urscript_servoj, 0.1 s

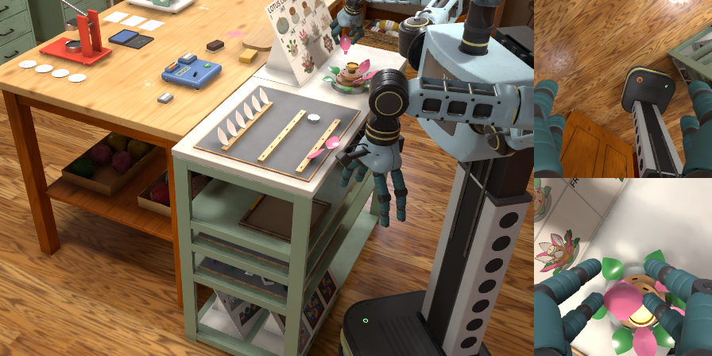R joints 81 144 -90 105 -106 70 -25, 78 -724 1022, -4 -41 -91, -99 14 -2, 37, tips 19 -27 131, 19 27 131, -19 27 130, -19 -27 131. L joints -15 127 26 99 -53 90 -53, 430 348 1190, 0 0 -100, 24 -97 0, 112, tips 19 66 131, 19 -66 131, -19 -66 131, -19 66 131. Torso joints 740. Base. Camera 876 1212 1918, -22 -78 -59, -97 25 3
servoj([1.4092, 2.5078, -1.5787, 1.8388, -1.8522, 1.2162, -0.4428]) # right
rq_move(170) # right
set_thumb([0.019, -0.027, 0.131]) # right
set_index([0.019, 0.027, 0.131]) # right
set_middle([-0.019, 0.027, 0.130]) # right
set_ring([-0.019, -0.027, 0.131]) # right
servoj([-0.2645, 2.2205, 0.4547, 1.7287, -0.9327, 1.5777, -0.9260]) # left
rq_move(0) # left
set_thumb([0.019, 0.066, 0.131]) # left
set_index([0.019, -0.066, 0.131]) # left
set_middle([-0.019, -0.066, 0.131]) # left
set_ring([-0.019, 0.066, 0.131]) # left
set_torso([0.740])
set_base([0.000, 0.000, 0.0000])

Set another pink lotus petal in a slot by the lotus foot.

servoj([1.4355, 2.4605, -1.7056, 1.7001, -1.9144, 1.0447, -0.6118]) # right
rq_move(169) # right
set_middle([-0.019, 0.022, 0.130]) # right
set_ring([-0.019, -0.022, 0.130]) # right
servoj([-0.2647, 2.2217, 0.4554, 1.7276, -0.9320, 1.5790, -0.9263]) # left
set_base([0.000, 0.000, -0.0003])
